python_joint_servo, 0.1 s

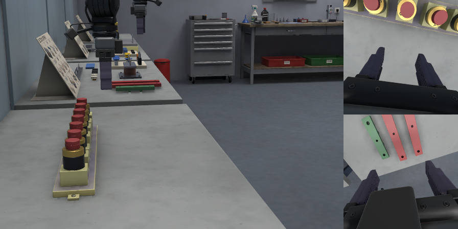R joints -24 117 -13 109 -46 12 117, 348 -535 272, 0 0 -100, 0 -100 0, 94. L joints 86 87 -111 101 -65 -5 -68, 342 543 201, 0 0 -100, 17 -99 0, 62. Torso joints 628. Base. Camera 120 1851 415, 4 -97 -22, -100 -3 -1
right.servo_j([-0.419, 2.044, -0.223, 1.909, -0.799, 0.204, 2.042])
right.gripper.move(0.094)
left.servo_j([1.505, 1.519, -1.938, 1.755, -1.141, -0.086, -1.179])
left.gripper.move(0.062)
torso.move(0.628)
base.move(0.000, 0.000, 0.000)

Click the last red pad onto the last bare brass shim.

right.servo_j([-0.420, 2.045, -0.222, 1.909, -0.800, 0.204, 2.043])
left.servo_j([1.520, 1.598, -1.909, 1.845, -1.195, -0.103, -1.169])
